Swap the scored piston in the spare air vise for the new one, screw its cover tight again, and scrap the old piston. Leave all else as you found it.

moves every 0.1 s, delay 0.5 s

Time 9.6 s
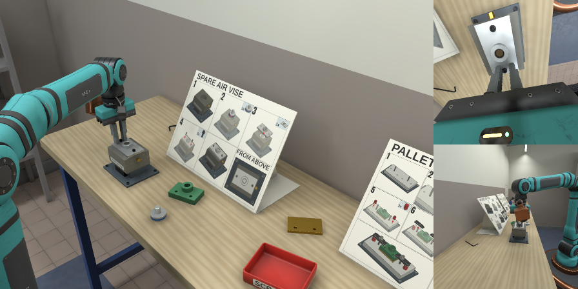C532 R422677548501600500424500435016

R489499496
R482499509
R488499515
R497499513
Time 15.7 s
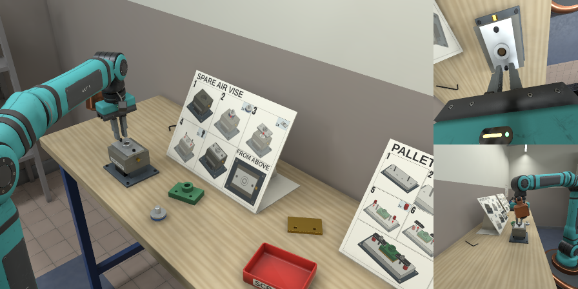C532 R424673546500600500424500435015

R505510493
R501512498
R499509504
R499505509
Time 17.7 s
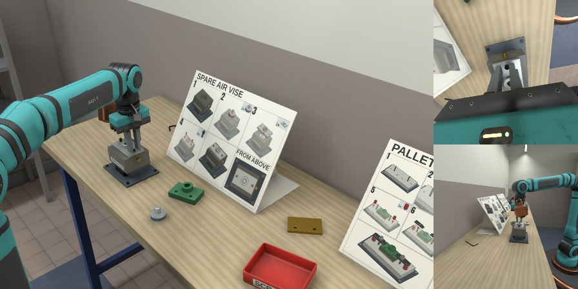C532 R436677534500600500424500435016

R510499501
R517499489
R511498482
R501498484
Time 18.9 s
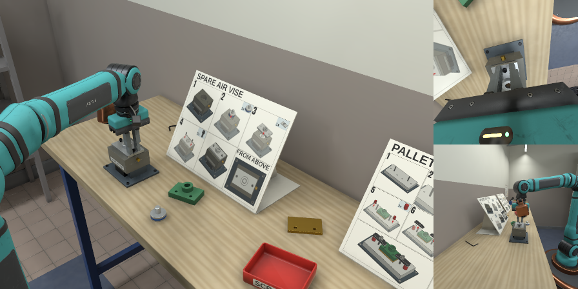C532 R435677533500600500424500435016

R489499496
R482499509
R488499516
R497499514
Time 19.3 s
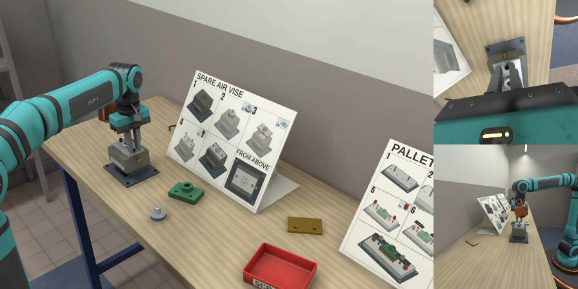C532 R436677534500600500424500435015

R510499501
R516499489
R511499482
R502499484
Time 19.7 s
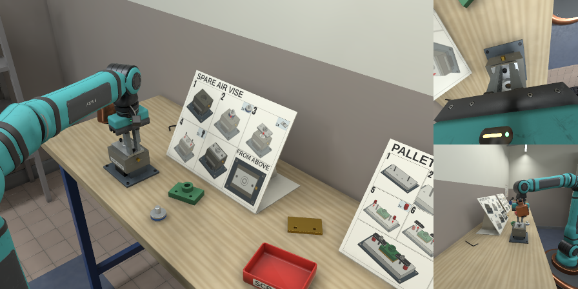C532 R435677533501600500424500435016

R489499496
R482498509
R488498516
R497499514
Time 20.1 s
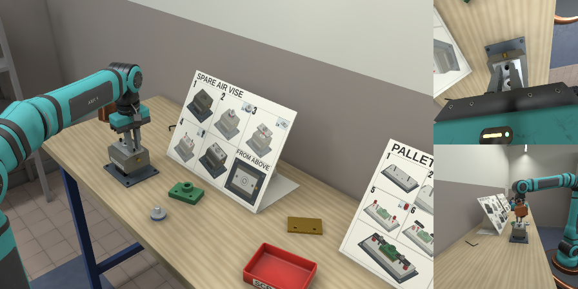C532 R436677534500600500424500435015

R509499501
R516499489
R511498482
R503499483
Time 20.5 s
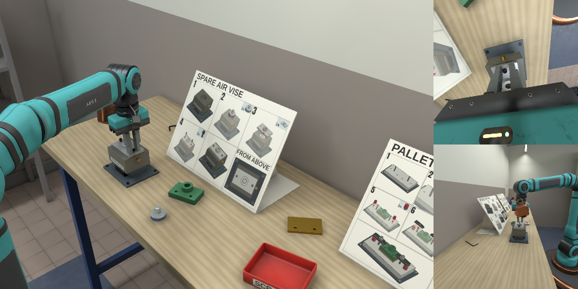C532 R435677533501600500424501435016

R497499488
hold
hold
hold
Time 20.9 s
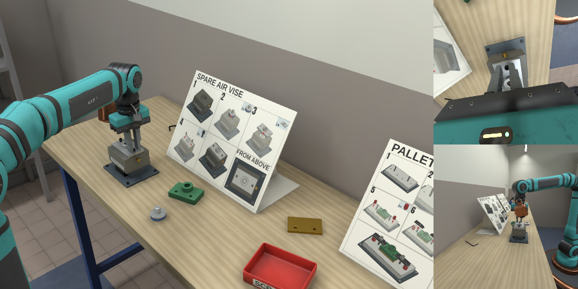C532 R436677534500600500424500435015

hold
hold
R490499507
R485499515
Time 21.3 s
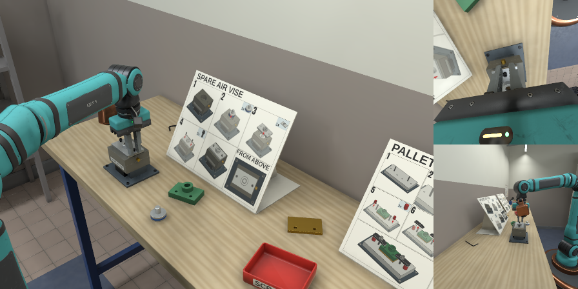C532 R437677530500600500424500435015

R487499520
R495499517
R508499502
R517499489
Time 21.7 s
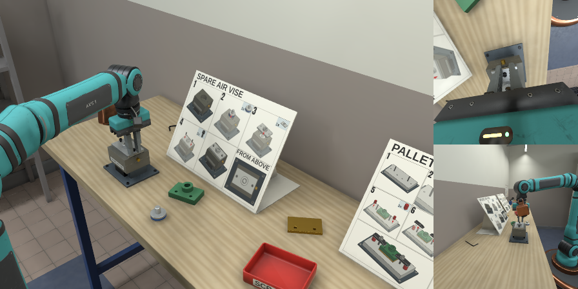C532 R437677530500600500424500435015

R511498482
R501498484
R489499496
R482499509
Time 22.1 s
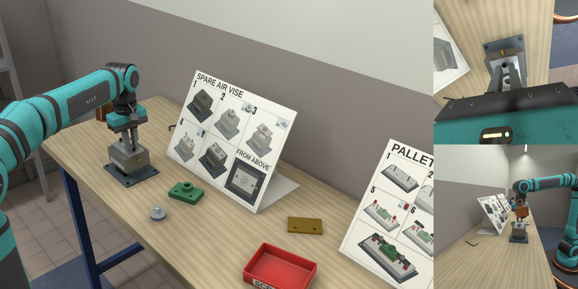C532 R434677536501600500424500435015

R488499516
R497499514
R509499501
R516499489
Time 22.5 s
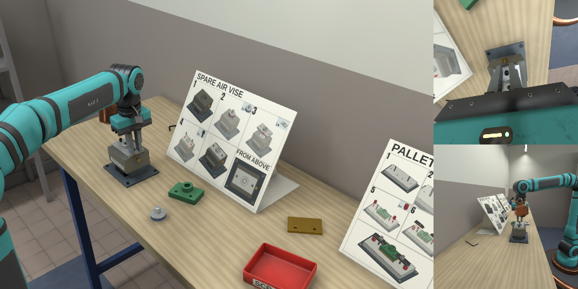C532 R437677531500600500424500435015

R511498482
R502499484
R489499496
R482499509
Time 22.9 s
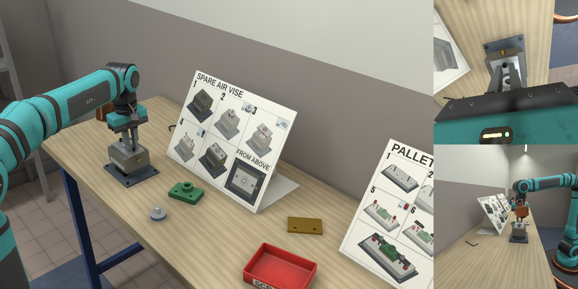C532 R434677536500600500424500435015

R488499516
R497499514
R509499501
R516499489
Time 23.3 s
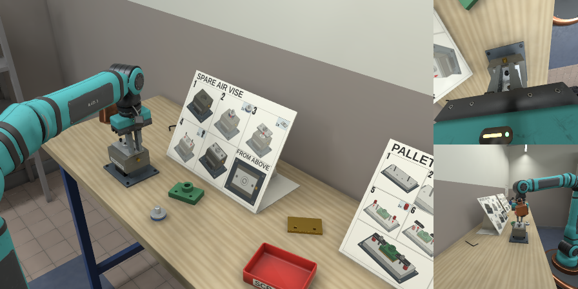C532 R437677531500600500424500435015

R511498482
R502498484
R489499496
R483499509
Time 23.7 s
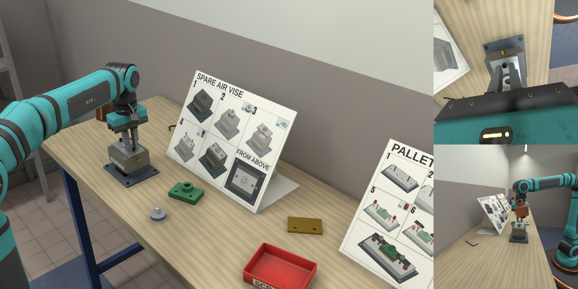C532 R434677536501600500424500435015

R488499516
R497499514
R509499501
R517499489
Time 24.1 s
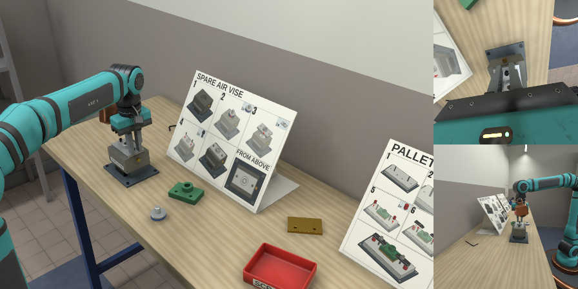C532 R437677531500600500424500435015

R511499482
R501499484
R488499497
R482499509
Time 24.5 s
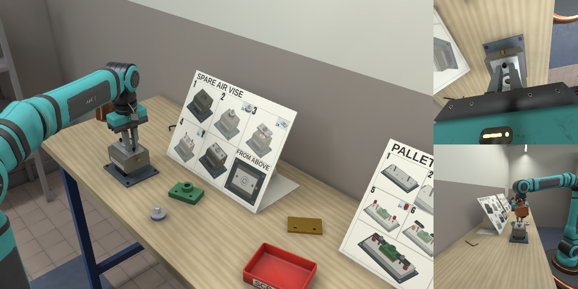C532 R434677536500600500424500435015

R488499516
R498499513
R511498500
R517499489
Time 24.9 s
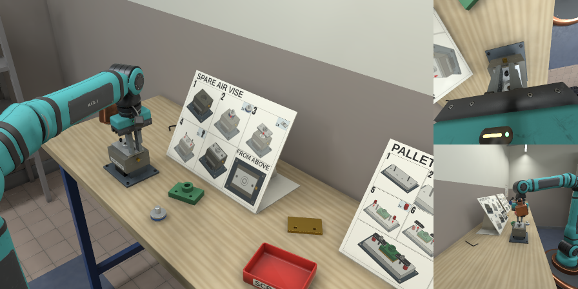C532 R437677531500600500424500435015

R511498482
R501498485
R488499497
R482499509
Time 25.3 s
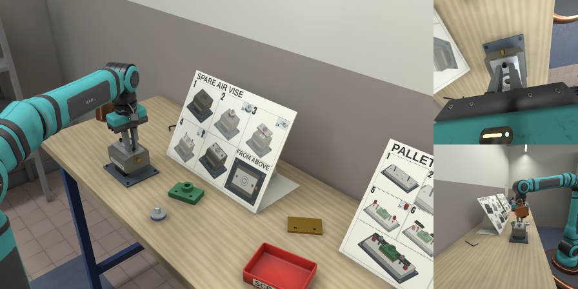C532 R434677536500600500424500435015

R488499515
R498499513
R511499500
R517499489
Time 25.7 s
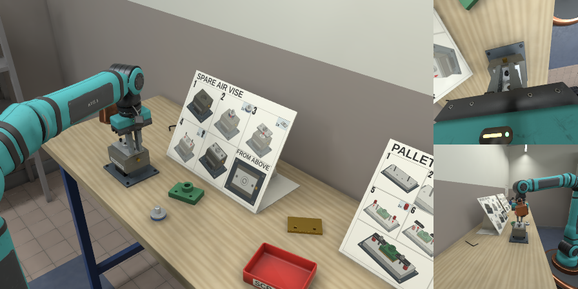C532 R437677531500600500424500435015

R511499482
R501499485
R488499497
R483499508
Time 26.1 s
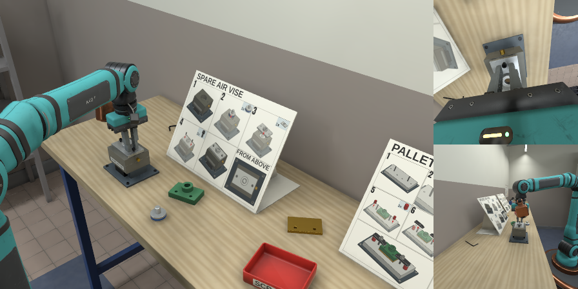C532 R434677536500600500424500435015

R490499509
R500499503
R505498497
R505498497
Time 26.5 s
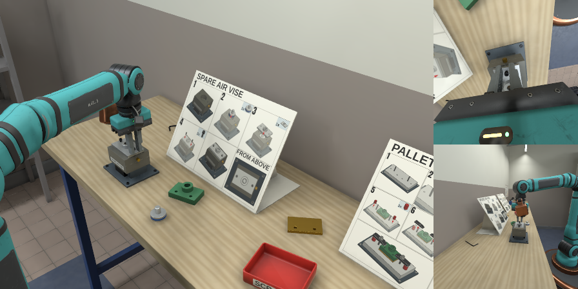C532 R437677531500600500424500435015

hold
hold
hold
R500491499500500500540
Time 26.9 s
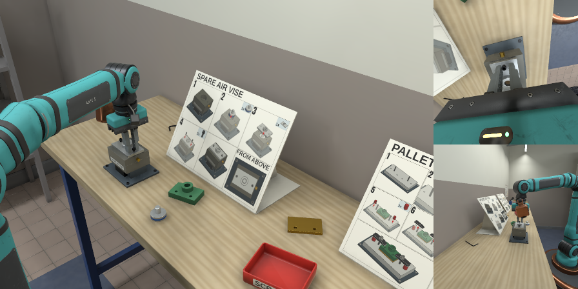C532 R435677534500600500424500435015

R499484499500503500540
R497482502500520500540
R494487505500539500540
R492493508500556500540
R491497510500563500533
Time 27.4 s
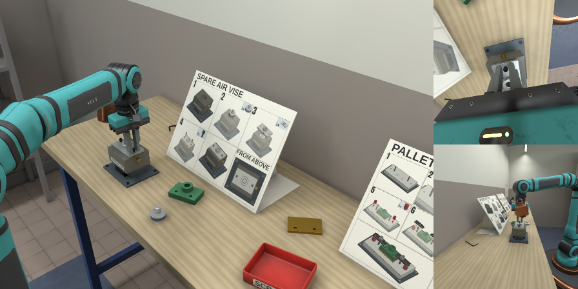C532 R435677533500600500424500435015

R490498510501566500500
R490499510501567500500
R490499509501566500500
R491501509500563500500
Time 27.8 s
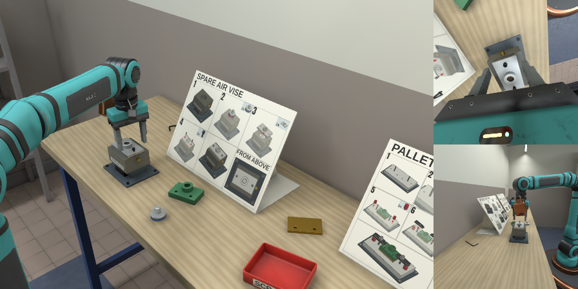C532 R435672534500600500414500449077

R493507507500549500500
R495514504500532500500
R497518501500516500500
R498517499
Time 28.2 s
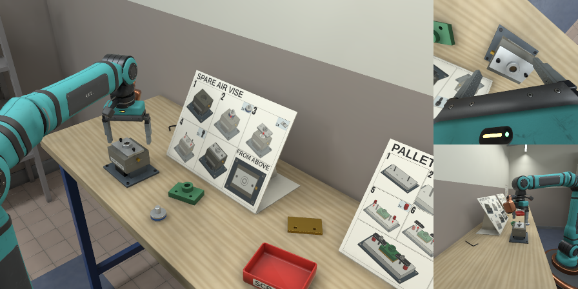C532 R432672538500600500402500519110

R499512499
hold
hold
hold
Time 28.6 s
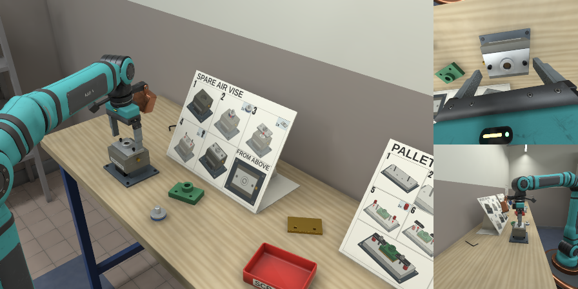C532 R430674541500600500430500571110

hold
R500498499500500500460
R500498499500500500460
R500499499500500500460
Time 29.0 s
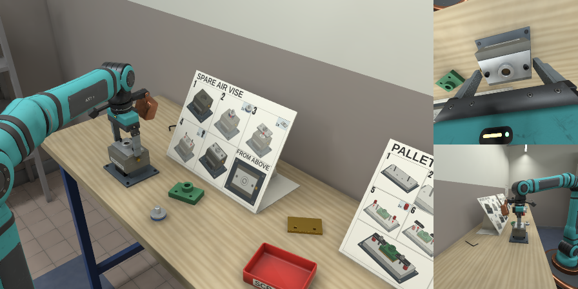C532 R429679541500600500434500575110

R500499499501500500490
R500497499501500500490
R500495499500500500490
R500493499
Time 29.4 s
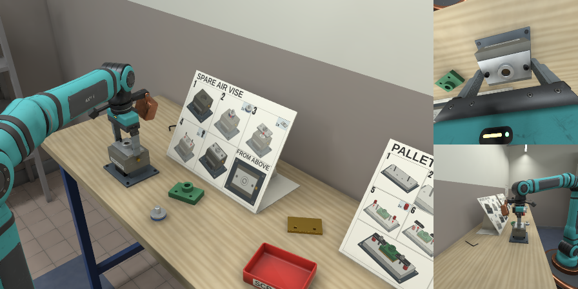C532 R429679541500600500434500575100

R500492499
R500493498
R500495498
R500495498
hold
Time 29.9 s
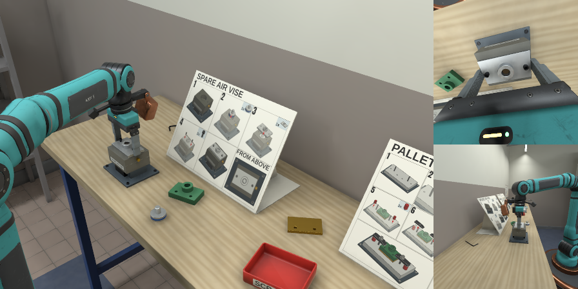C532 R429679541500600500434500575099

R500497499
hold
hold
hold
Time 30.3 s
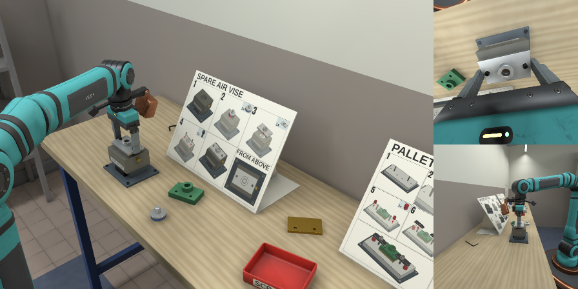C532 R429677541500600500434500575099

R500495499
R500492498501501500500
R500489498
R500488498
R500491499
hold
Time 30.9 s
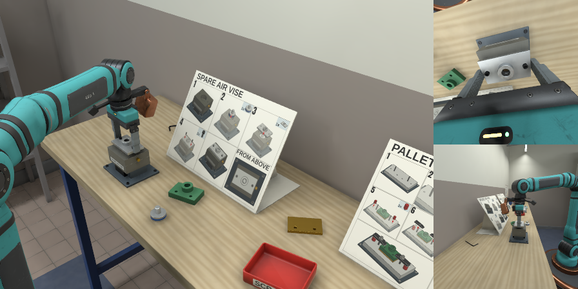C532 R429677541500600500434500575099

hold
R500498499
hold
hold
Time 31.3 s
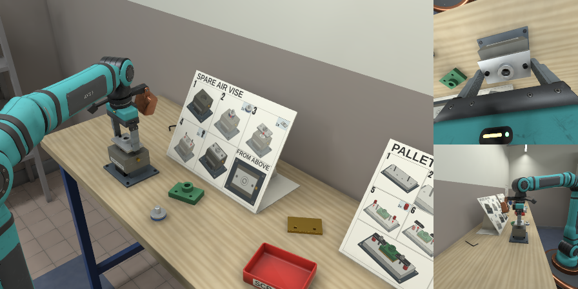C532 R429674541500600500435500576099

R498492501
R493485506
R481477518
R468473532
R455473545
R448478552499500500500
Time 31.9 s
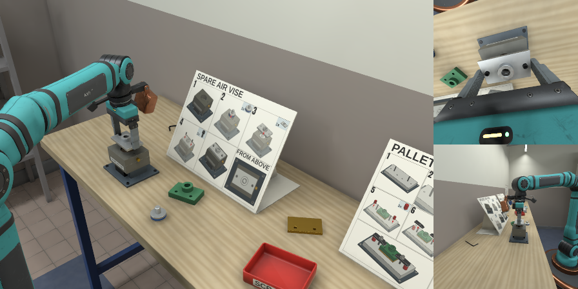C532 R429673541500600501435500576099

R448498552
R452522548
R461548539
R471565528
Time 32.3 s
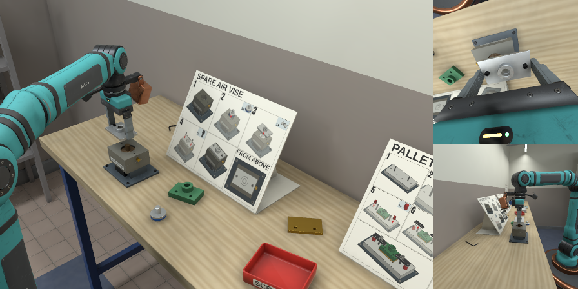C532 R423666548500600501435500576099

R481570517
R489567510
R495556504
R498544501
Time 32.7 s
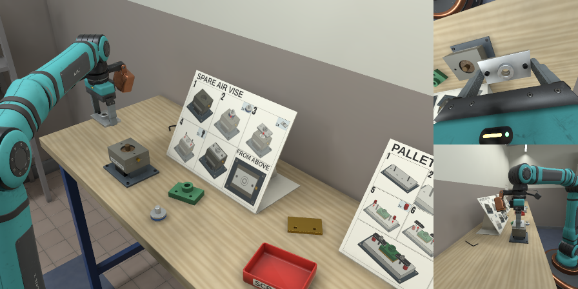C532 R407667565501600499435501576099

R500529499
R500517498
R500508498
hold
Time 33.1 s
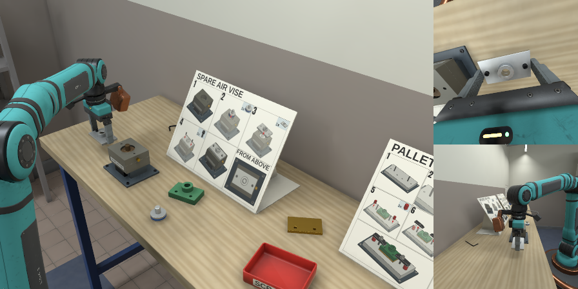C532 R401689572500600499435501576099

hold
hold
R500499499500500500511
hold
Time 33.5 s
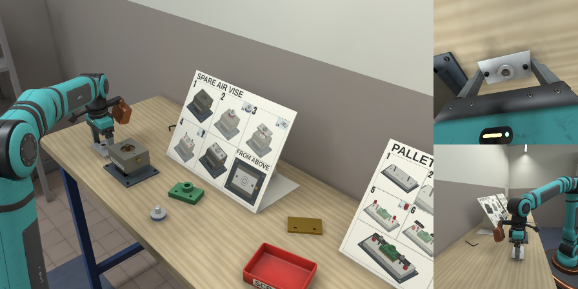C532 R401700572500600500435500576099

hold
hold
R501495498
R500488499
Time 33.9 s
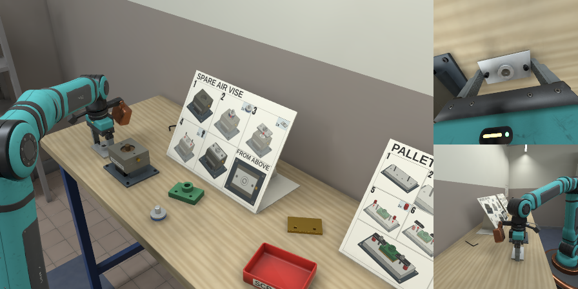C532 R401700572500600500435500576100

R502474497
R505457494
R511443487
R518434479
R527435470
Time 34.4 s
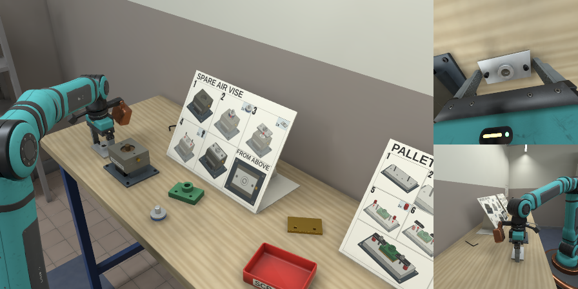C532 R401700572500600500435500576110

R536440462
R543450455
R547463450
R546480450
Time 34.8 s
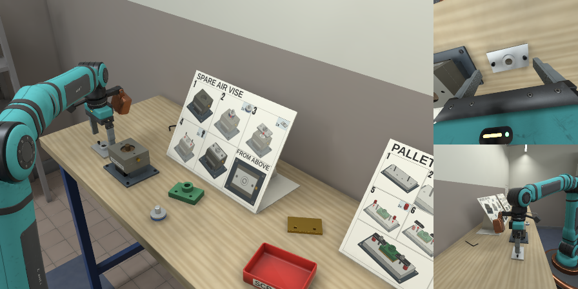C532 R403686570500600500435500576110

R543499454
R535513462
R525519473
R515515483
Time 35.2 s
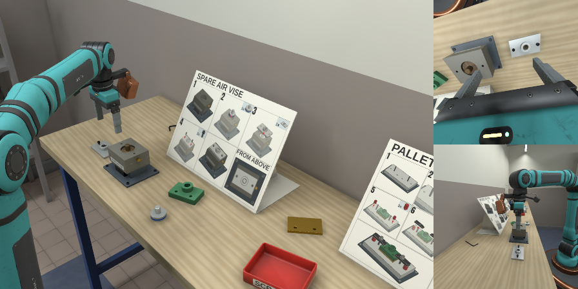C532 R414668558500600500435500576110

R507509492
R502503496
hold
hold
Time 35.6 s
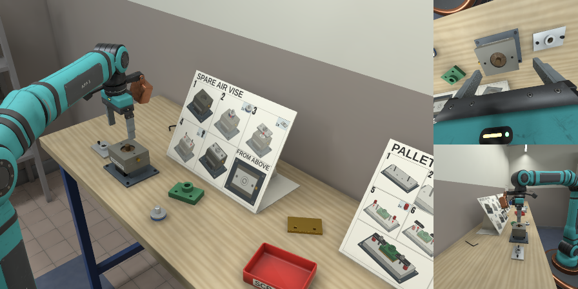C532 R427667544499600500435500576110

R500503499500500499460
R500508499500500500460
R500514499500499500460
R500517499501499500460
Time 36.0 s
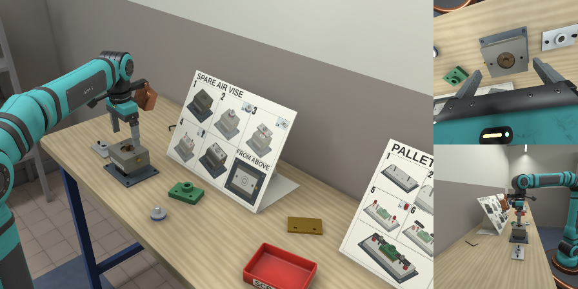C532 R429671541500600500435500576110

R500517498501500500468
R500514498
R500509498500500500500
hold
hold
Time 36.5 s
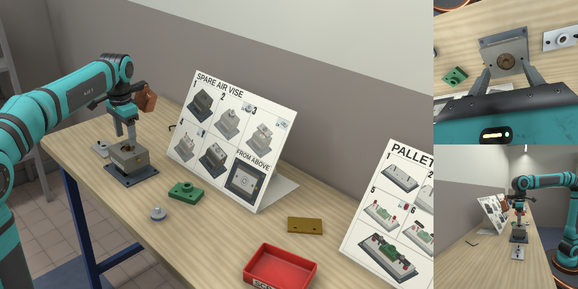C532 R429673541500600500435500576062

hold
hold
R500498499500500500470
hold
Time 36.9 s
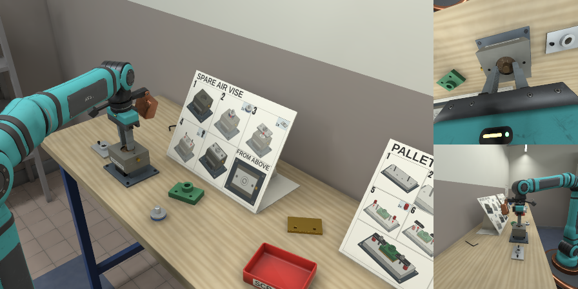C532 R429678541500600500434500575030

hold
hold
R500495499
R500489499
R500481499
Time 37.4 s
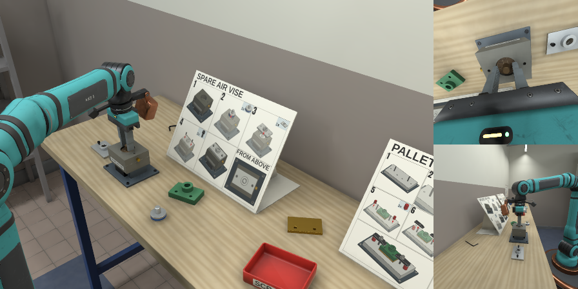C532 R429679541500600500434500575019

R500475498
R503467494
R509459486
R520456472
R531458457
